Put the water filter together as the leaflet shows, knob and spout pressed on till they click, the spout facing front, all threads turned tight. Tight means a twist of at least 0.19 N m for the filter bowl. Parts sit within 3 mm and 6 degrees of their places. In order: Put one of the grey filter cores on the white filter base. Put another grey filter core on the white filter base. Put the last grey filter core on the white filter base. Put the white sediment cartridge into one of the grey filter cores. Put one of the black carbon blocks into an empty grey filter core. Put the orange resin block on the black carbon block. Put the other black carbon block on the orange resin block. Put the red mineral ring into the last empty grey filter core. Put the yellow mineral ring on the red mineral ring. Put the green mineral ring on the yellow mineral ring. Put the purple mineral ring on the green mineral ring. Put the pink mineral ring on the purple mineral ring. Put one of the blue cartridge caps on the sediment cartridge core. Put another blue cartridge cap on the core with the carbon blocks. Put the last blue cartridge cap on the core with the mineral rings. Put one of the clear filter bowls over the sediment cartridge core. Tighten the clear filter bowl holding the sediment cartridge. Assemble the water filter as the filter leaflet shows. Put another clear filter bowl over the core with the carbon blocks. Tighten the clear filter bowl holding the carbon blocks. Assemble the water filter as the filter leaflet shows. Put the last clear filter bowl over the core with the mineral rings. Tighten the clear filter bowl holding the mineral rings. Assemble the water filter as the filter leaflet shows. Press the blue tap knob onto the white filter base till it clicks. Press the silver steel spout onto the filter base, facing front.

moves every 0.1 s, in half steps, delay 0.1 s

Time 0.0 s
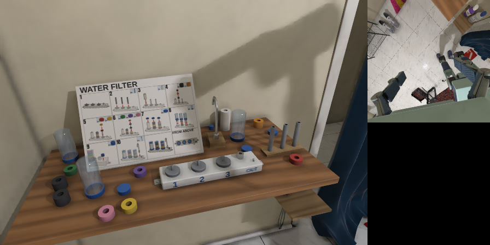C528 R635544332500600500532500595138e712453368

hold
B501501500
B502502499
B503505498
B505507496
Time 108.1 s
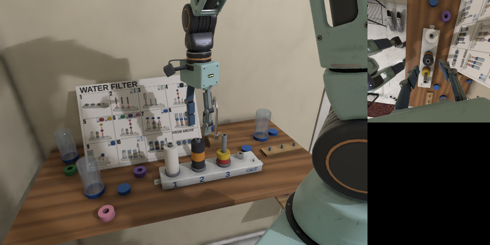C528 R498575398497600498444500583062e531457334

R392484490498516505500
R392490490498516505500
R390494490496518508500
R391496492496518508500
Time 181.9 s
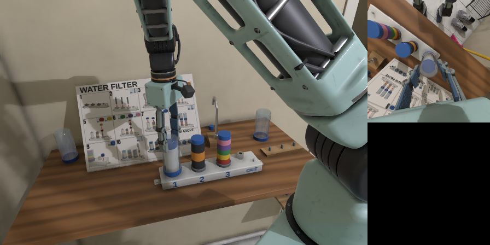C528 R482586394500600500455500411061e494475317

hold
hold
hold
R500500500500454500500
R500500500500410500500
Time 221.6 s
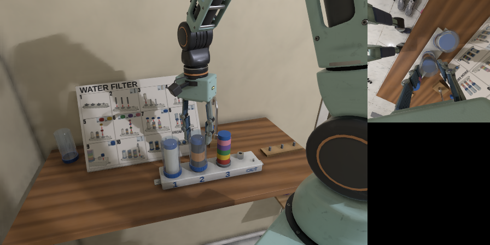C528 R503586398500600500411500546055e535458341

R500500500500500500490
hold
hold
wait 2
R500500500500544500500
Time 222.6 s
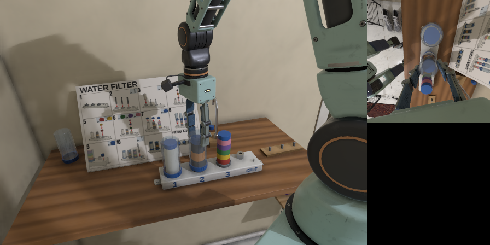C528 R503586398500600500462500593054e533458339

R500500500500604500500
R500502500500604500500e481502490
R500502500500602500500
R499502503500602500500
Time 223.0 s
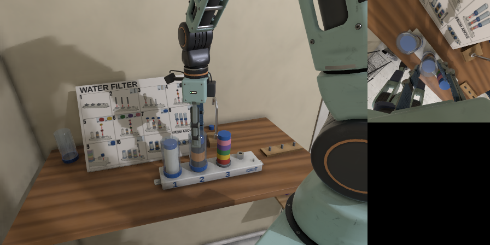C528 R503586398500600500538500592054e529458337

R499502503500604500500
R499502503500604500500
R501502502500604500500
R501502502500604500500
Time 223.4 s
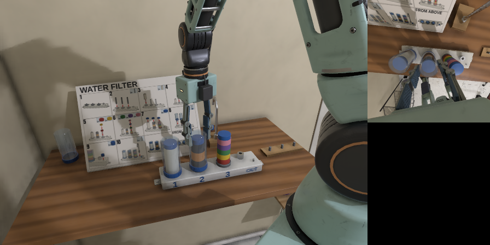C528 R503586398500600500588500547054e527459336

R501502502500604500500
R501502502500602500500e474506488
R501502502500604500500
R501502502500604500500
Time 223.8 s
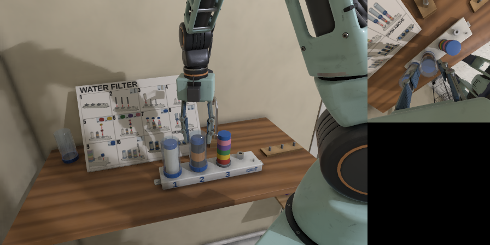C528 R503586398500600500592500462054e522460333

R501502502500604500500
R501502502500604500500
R503502501500602500500
R503502501500604500500e464514481
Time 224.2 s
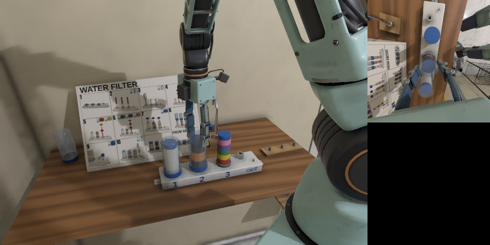C528 R503586398500600500548500412054e518461332

R503502501500604500500
R503502501499604498500
R503502501499604498500
R502502499499602498500
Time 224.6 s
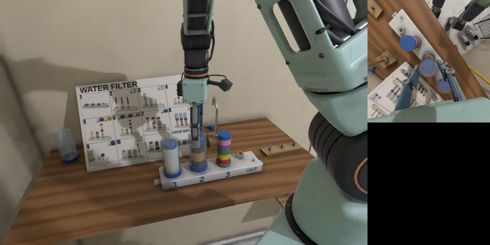C528 R503586398499600500471500404054e510464328

R502502499499604498500
R502502499499602498500
R502502499499596498500
R502502499500560500500
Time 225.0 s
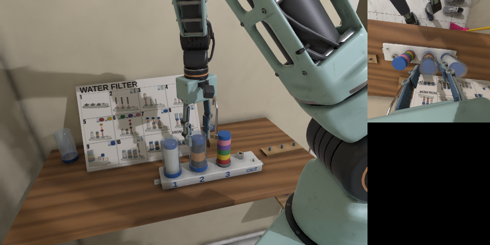C528 R503586398500600501409500459054e499471323

hold
hold
hold
R500500500498500501510
hold
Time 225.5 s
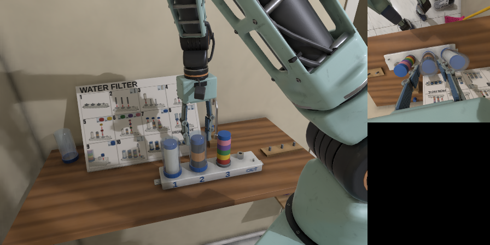C528 R503586398500600501405500468054e498472322

R500500500500500500500
hold
hold
hold
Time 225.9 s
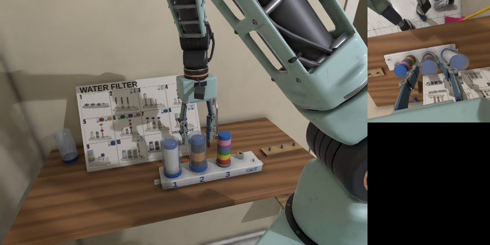C528 R503587398500600501405500468065e497472322

R500500500500456500500
R500500500500414500500
R502500499500400500500
R500500500500400500500
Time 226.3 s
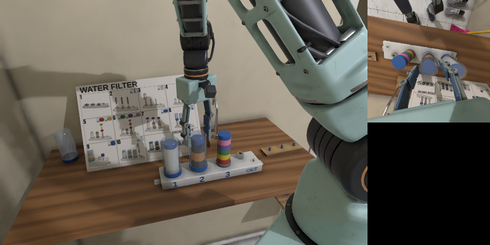C528 R503587398500600500433500426065e504468325

R500500500500398500500
R500498500500398500500
R500498500500400500500
R500500500500400500500
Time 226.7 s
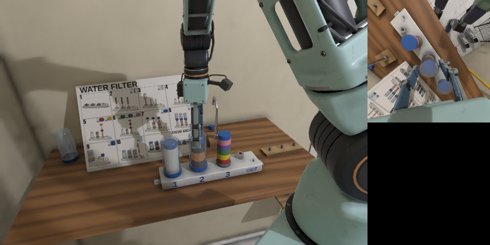C528 R503586398500600500494500400065e511464328

R500500500500398500500e526490512
R500500500500398500500
R500500500500398500500
R500500500500400500500
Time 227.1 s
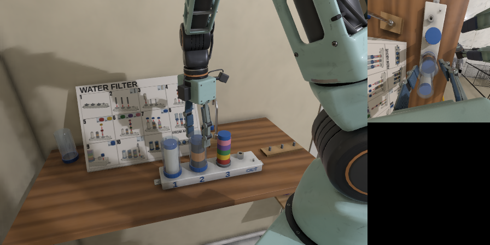C528 R503587398500600500572500431065e519461332

R500500500500400500500
R500500500500400500500
R500500500500398500500
R500498500500398500500
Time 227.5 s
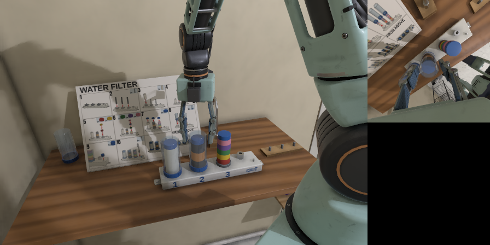C528 R503587398500600500600500501065e524459335

R500498500500398500500
R500500500500398500500
R500500500500398500500
R500500500500398500500
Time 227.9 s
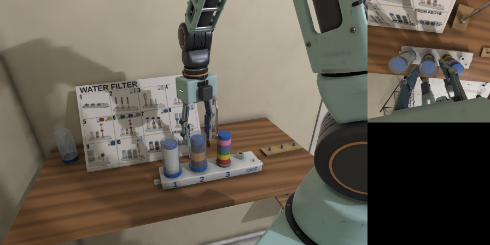C528 R503586398500600500571500570065e528459337

R500500500500398500500
R500500500500398500500
R500500500500398500500
R502500499500400500500
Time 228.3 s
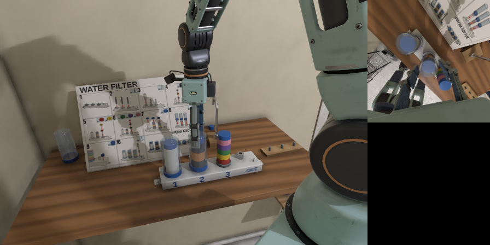C528 R503586398500600500502500600065e532458339

R500500500500400500500e505498502
R500500500500400500500
R500500500500398500500
R501498502502404499500
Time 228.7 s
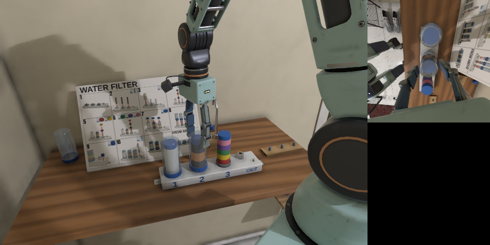C528 R503586398500600500432500573065e534458340

R500498500502440499500
hold
hold
hold
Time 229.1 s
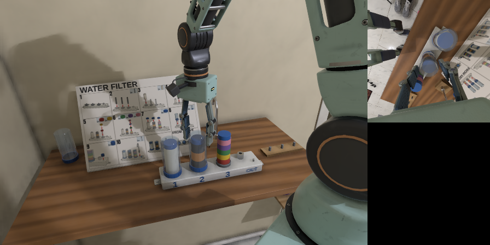C528 R503586398500600501415500553065e535458340

R500500500500500500483
hold
hold
hold
hold
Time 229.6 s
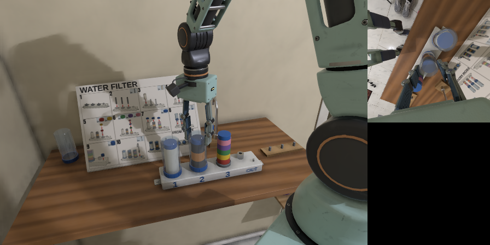C528 R503586398500600501415499553055e535458340

hold
R500502500498502501490
hold
R500502500500500500500
hold
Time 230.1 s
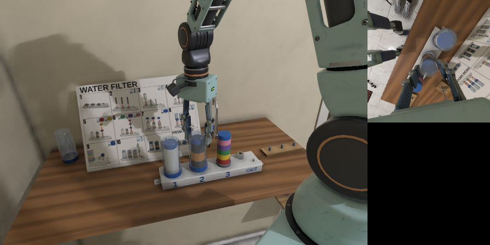C528 R503586398500600501415499553054e535458340

hold
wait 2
R500502500500544500500
R500502500500586500500
R500502500500602500500
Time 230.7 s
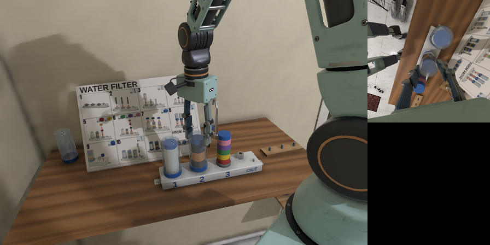C528 R503586398500600501436499577054e534458340

R500502500500602500500
R500502500500602500500
R500502500500604500500
R500502500500604500500
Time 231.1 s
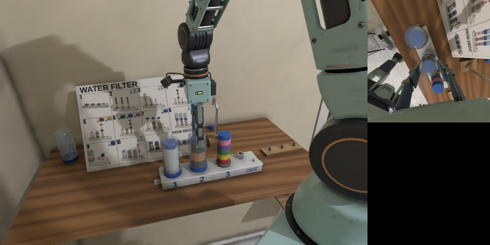C528 R503586398500600501509499600054e531458338

R501502502500604500500
R501502502500602500500e480504490
R501502502500604500500
R501502502501604502500
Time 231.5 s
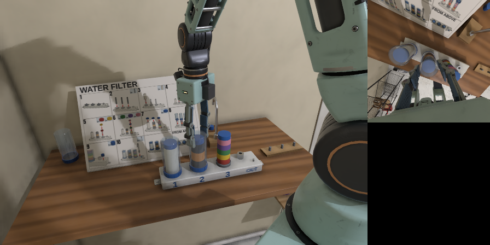C528 R503586398501600500570499572054e529458337

R501502502501604502500
R501502502501604502500
R501502502501604502500
R501502502501604502500
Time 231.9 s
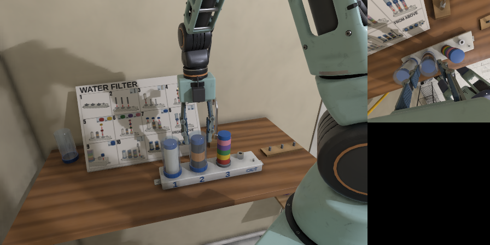C528 R503586398501600500600499491054e524459335

R501502502501602502500e473506489
R501502502501602502500
R501502502501602502500
R503502501502604499500
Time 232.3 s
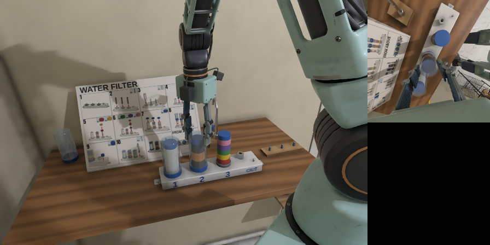C528 R503587398500600499565500424054e518461332

R503502501502604499500
R503502501502604499500
R503502501502604499500
R503502501502602499500e458522479
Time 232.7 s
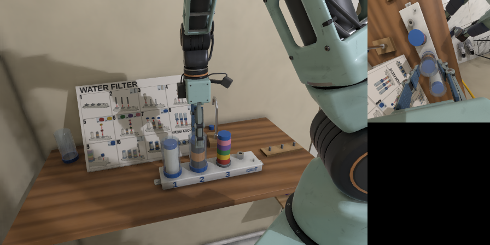C528 R503587398500600500502500400054e513463330

R503502501500604500500
R502502499499604498500
R502502499499604498500
R502502499499604498500
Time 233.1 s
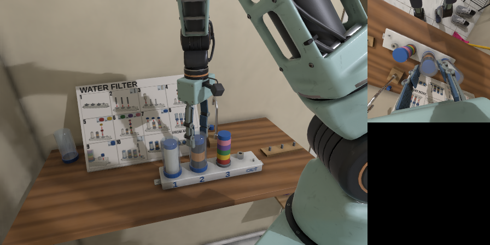C528 R503587398499600500424500435054e502469325

R502502499500596500500
R500502500500560500500
hold
hold
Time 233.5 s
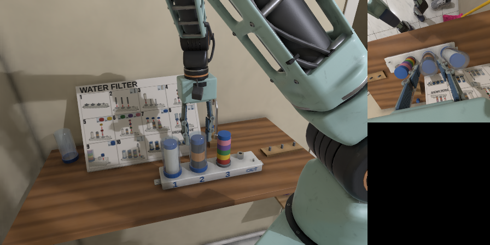C528 R503587398500600501403500476054e497473322

R500502500500500500500
R500502500500500500511
hold
hold
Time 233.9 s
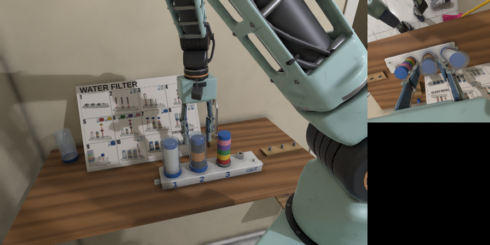C528 R503587398500600501403500476065e496473322

hold
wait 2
R500500500500458500500
R500500500499414498500
R502498499500398500500
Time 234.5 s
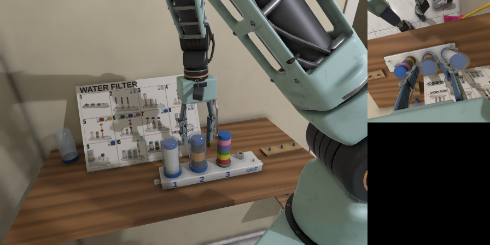C528 R503587398500600500411500455066e500470324

R500498500500398500500
R500500500500396500500
R500500500500398500500
R500498500500398500500
